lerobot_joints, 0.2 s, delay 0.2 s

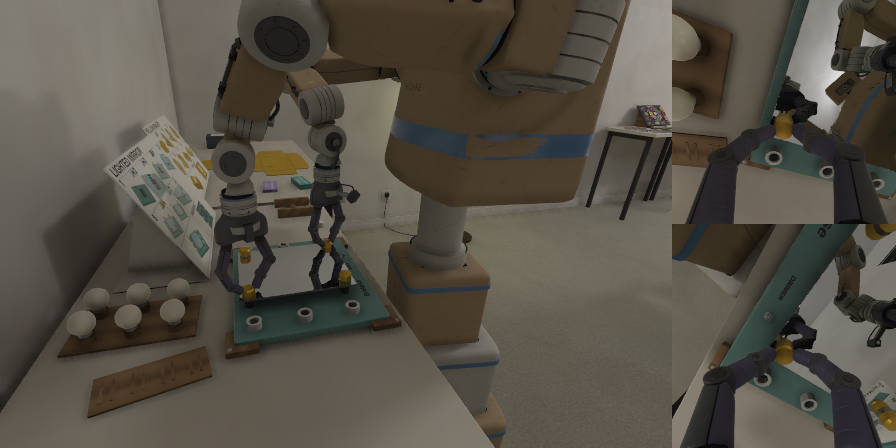R joints 88 -1 -111 112 -72 -10 159, 250 -72 65, 0 0 -100, 74 68 0, 17, tips 0 -16 145, 0 17 145. L joints 100 -1 -132 80 -49 15 -156, 412 113 66, 0 0 -100, -86 -50 0, 16, tips 0 17 145, 0 -16 145. Torso joints 549. Base. Camera 309 679 425, -10 -91 -39, -99 10 1
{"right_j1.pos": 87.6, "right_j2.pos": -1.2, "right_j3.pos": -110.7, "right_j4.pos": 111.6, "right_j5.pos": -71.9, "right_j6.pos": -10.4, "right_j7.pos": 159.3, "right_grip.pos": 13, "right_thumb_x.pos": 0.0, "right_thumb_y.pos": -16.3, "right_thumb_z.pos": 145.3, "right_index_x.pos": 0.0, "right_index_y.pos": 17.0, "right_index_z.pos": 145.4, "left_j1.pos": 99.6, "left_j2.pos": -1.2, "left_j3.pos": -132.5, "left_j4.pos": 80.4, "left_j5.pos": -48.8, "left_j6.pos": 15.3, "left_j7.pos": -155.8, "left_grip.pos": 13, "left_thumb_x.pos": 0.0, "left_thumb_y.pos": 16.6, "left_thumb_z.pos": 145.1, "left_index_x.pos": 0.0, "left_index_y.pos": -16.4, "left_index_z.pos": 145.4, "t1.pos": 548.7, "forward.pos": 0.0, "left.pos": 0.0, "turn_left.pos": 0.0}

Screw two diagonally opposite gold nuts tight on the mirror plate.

{"right_j1.pos": 87.5, "right_j2.pos": -1.1, "right_j3.pos": -110.8, "right_j4.pos": 111.4, "right_j5.pos": -71.8, "right_j6.pos": -10.6, "right_j7.pos": 159.1, "right_grip.pos": 17, "right_thumb_x.pos": 0.0, "right_thumb_y.pos": -19.7, "right_thumb_z.pos": 145.4, "right_index_x.pos": 0.0, "right_index_y.pos": 20.3, "right_index_z.pos": 145.5, "left_j1.pos": 99.4, "left_j2.pos": -1.4, "left_j3.pos": -132.7, "left_j4.pos": 80.1, "left_j5.pos": -48.6, "left_j6.pos": 15.3, "left_j7.pos": -156.2, "left_grip.pos": 16, "left_thumb_x.pos": 0.0, "left_thumb_y.pos": 19.7, "left_thumb_z.pos": 145.1, "left_index_x.pos": 0.0, "left_index_y.pos": -19.4, "left_index_z.pos": 145.6, "t1.pos": 548.4, "forward.pos": 0.1, "left.pos": 0.0, "turn_left.pos": 0.0}
